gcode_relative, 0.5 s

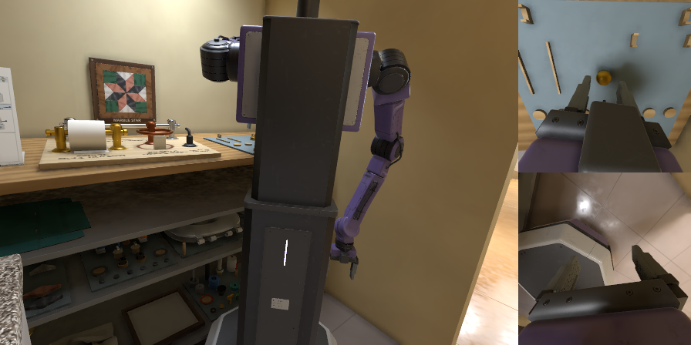R 199 -242 420, 0 0 -100, 0 -100 0, 94. L 684 193 934, 14 9 -99, 57 -82 1, 50. Base. Camera -774 35 1082, 96 7 -27, 10 -99 7

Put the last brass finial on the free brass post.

T2 G91 G1 X0.8 Y0.0 Z-14.0 A0.2 B0.1 C0.3 S49.6
